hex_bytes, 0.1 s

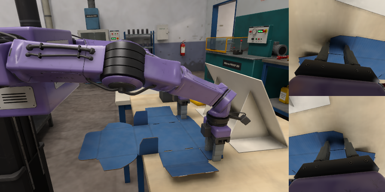R 226 399 552, -1 100 7, 13 7 -99, 46. L 181 399 880, 1 100 -6, 15 -6 -99, 47. Base. Camera 413, -1 31 95, 100 4 0

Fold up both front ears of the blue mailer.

8037F47DB8008008008407FC8097D580080080082B800800800
